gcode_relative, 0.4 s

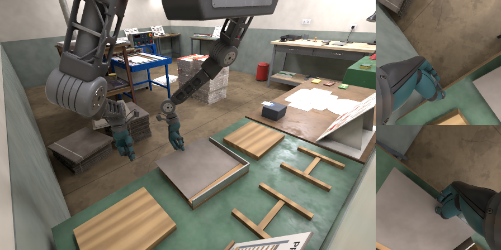R 175 39 875, -84 -5 -54, 54 4 -84, 0, tips 16 48 121, 24 61 125, 7 60 126, -10 43 56. L 249 270 906, -69 5 -72, -72 -2 69, 20, tips 15 -22 124, 15 -71 126, 6 -44 74, -10 -40 66. Base. Camera -438 484 1465, 67 -53 -51, -64 -77 -4

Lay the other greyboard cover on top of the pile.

T1 G91 G1 X-4.9 Y-0.2 Z-1.7 A0.1 B-1.6 C0.1 S0.0
T1 M100 (thumb) -0.3 -10.0 5.4
T1 M100 (index) 0.4 3.9 1.1
T1 M100 (middle) 0.9 8.7 4.9
